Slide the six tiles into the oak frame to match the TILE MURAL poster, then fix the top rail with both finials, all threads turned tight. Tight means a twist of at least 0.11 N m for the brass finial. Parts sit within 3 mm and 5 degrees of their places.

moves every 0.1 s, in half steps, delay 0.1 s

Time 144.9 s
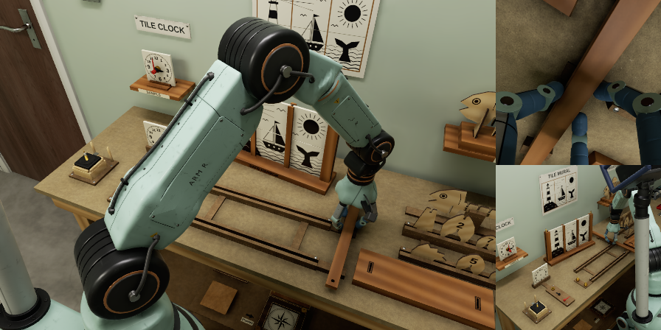C542 R562684399500600500409500541034t500474647i521513646m481513647e505562371

Rt500524490i476485487m521485487
Rt500525488i478484486m521484486
Rt500526487i487484491m513484490
Rt500523489i490486492m511486491
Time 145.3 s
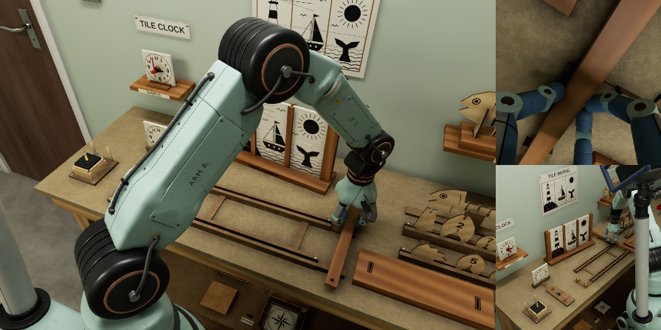C542 R562684399500600500409500541018t500476647i507512641m493512642e505562371

Rt500522490i492487493m509487493
Rt500521491i493488494m508488494
Rt500520491i494488494m506488494
Rt500519492i495489495m505489495
Rt500518492i496490496
Rm504490496
Rt500517493i497490497
Rm503490496
hold
R500498500i498491497m503491497
R500488500t500516493
R500472500m502491497
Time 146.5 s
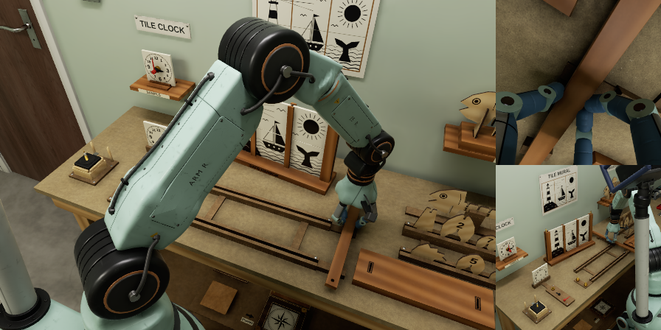C542 R562684399499600500409500541019t500476647i507512642m493512642e505561371

R500450500500502500500
R498432501500508500500
R494430502500520500500
R487438503498530501500
